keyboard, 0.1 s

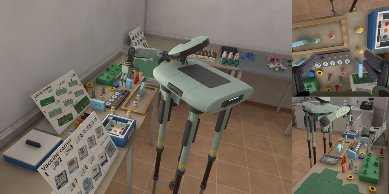R -86 719 1333, 0 100 0, -44 0 -90, 120. Base. Camera 949, 3 53 85, 100 -7 0

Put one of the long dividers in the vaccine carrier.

B 12 -1 0.2
